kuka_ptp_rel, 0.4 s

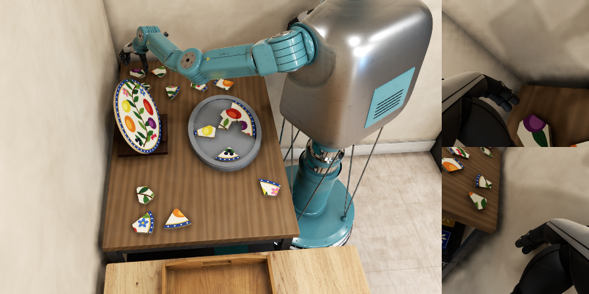R joints 11 30 -17 143 31 -93 10, 365 -165 118, 0 0 -100, 85 52 0, 96, tips 15 -12 123, 21 106 124, 4 106 125. L joints 62 34 -44 45 36 -52 31, 669 441 46, 0 0 -100, -92 -39 0, 78, tips 15 0 125, 24 -94 126, 6 -93 125. Torso joints 299. Base. Camera -543 907 1107, 50 -37 -78, -58 -82 2

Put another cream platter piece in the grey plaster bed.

L: PTP_REL {A1 -0.17, A2 -1.05, A3 -0.01, A4 -2.44, A5 -0.11, A6 1.86, A7 -0.64}
L: GRIP(73.4)
L: SET_thumb({thumb_x 0.1, thumb_y -2.6, thumb_z 0.1})
L: SET_index({index_x -0.2, index_y 3.7, index_z 0.0})
L: SET_middle({middle_x 0.0, middle_y 4.3, middle_z 0.0})
